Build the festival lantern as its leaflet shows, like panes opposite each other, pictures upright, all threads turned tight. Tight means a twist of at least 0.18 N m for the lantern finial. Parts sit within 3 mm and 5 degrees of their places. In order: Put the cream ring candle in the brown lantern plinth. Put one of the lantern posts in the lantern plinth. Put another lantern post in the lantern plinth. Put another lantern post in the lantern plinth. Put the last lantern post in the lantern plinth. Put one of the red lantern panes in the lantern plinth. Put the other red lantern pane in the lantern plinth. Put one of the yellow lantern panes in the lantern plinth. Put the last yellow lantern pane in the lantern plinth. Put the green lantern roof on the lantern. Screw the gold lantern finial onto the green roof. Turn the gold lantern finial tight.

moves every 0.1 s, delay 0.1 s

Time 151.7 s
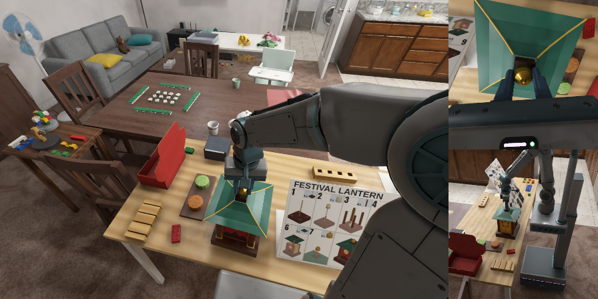C543 R511630340500600500402500520029e541522273

R500500500499561499500
R500500500499562499500
R500500500500561499500
R499500501499561499500
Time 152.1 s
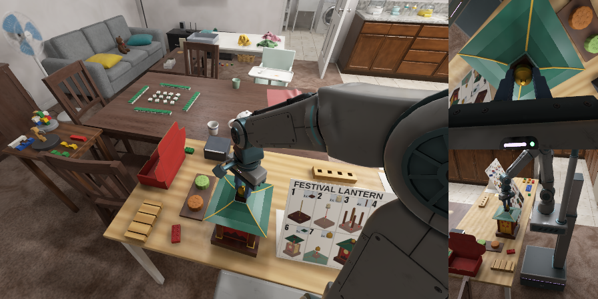C543 R512630339499600500452500588029e540522273

R499500501499561499500
R499500501499562499500
R499500501499562499500
R499500501499561499500
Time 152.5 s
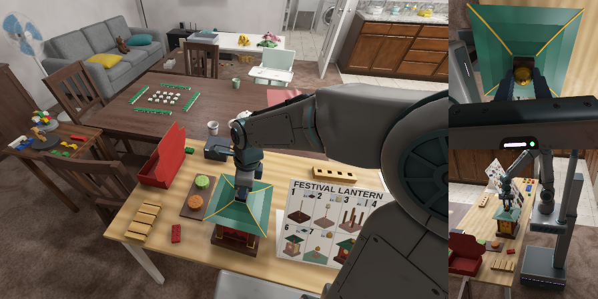C543 R512630339500600500537500593029e539522273

R499501502500561500500
R499501502500561500500
R499501502500561500500
R500501502500562499500
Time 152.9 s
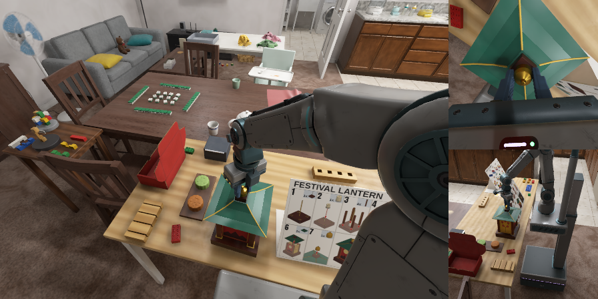C543 R511630339500600499595500531029e539522273

R500501502500562499500
R500501502500561499500
R500501502500561499500
R501501502500562499500
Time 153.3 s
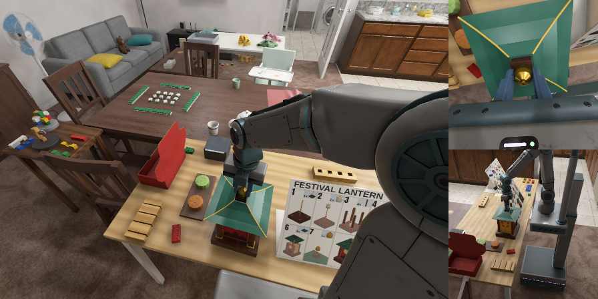C543 R511630339500600500585500447029e538522273

R501501502500562499500
R501501502500561499500
R501501502499561499500
R501501501499555499500
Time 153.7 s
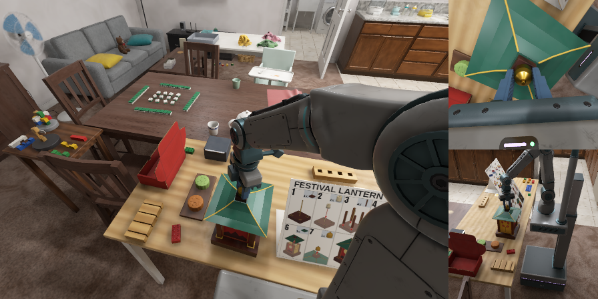C543 R511630339500600500513500401029e538522273

R501501501499543499500
R501500501500528499500
R501500501500513500500
hold
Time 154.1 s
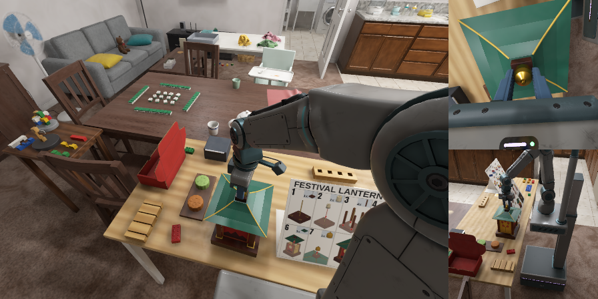C543 R511630339500600500459500409029e538522272

hold
R501500501500500500516
hold
hold
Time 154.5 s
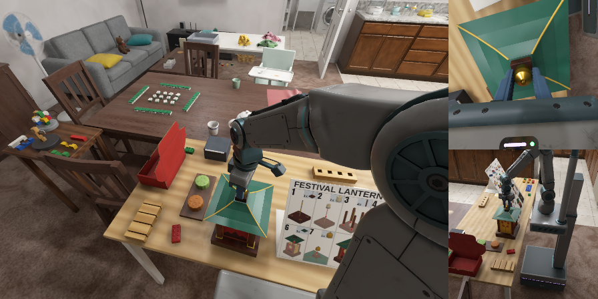C543 R511630340500600500458500409044e538522273

hold
R500500499500497500500
R500500500500487500500
R500499500500474500500
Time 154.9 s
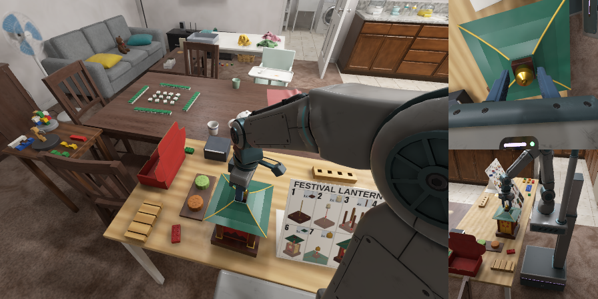C543 R511630339500600500461500408044e538522272

R500499500500458500500
R500498500500446501500
R500498500500441501500
R500498500501439501500
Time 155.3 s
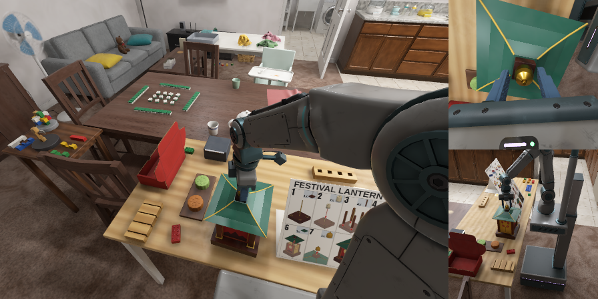C543 R511630340500600499523499403045e538522272

R500499500501439501500
R500500500500439501500
R500500500500439500500
R500500500500438501500
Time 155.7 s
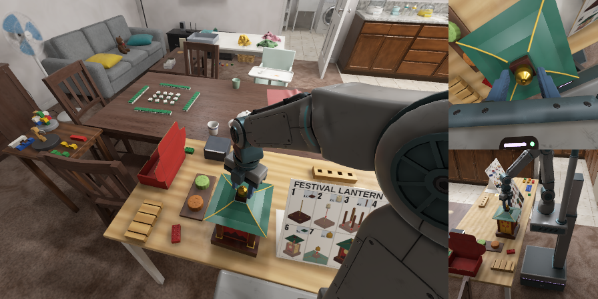C543 R511629340500600500584500446045e538522272

R500500500500438501500
R501500500500439501500
R501500500501439501500
R500500500501439501500
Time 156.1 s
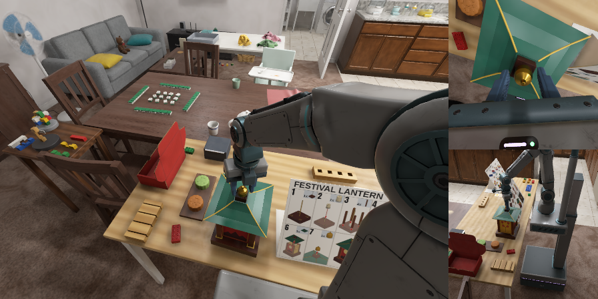C543 R511629339500600499591501541045e539522272

R500500500501439500500
R500500500500439500500e505500502
R500500500500438501500
R501499500501439501500
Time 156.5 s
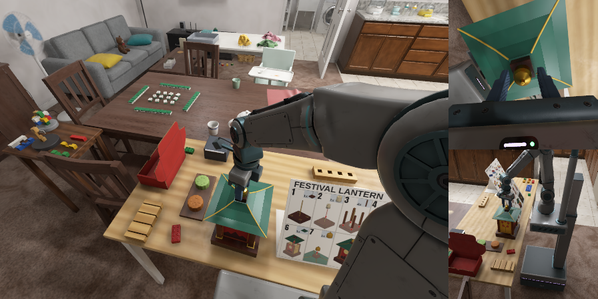C543 R511629339500600499526501596045e540522273

R500500500501439501500
R500500500501439501500
R500501500500438501500
R500501500500438500500
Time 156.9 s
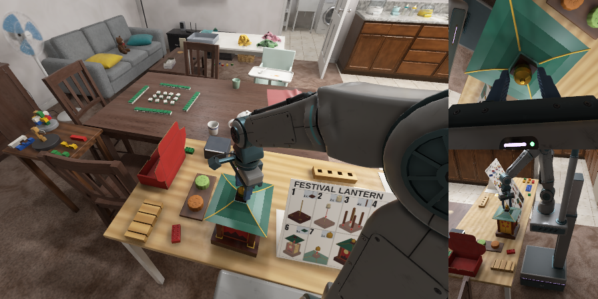C543 R511629340500600500443500582045e541522273

R500501500501439500500
R500501500501441501500
R501501500500451501500
R500501500500464501460
